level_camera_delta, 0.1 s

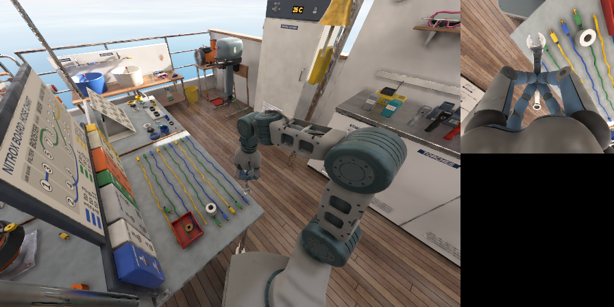R 68 541 406, 0 100 -1, -72 1 69, 9, tips 0 -15 155, 14 0 155, 0 13 155, -14 0 155. Base. Head 9 45. Camera 733, 0 71 71, 100 0 0

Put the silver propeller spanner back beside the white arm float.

R445521531501487500491t500514492i478500486m500478486r522500486 B500500500
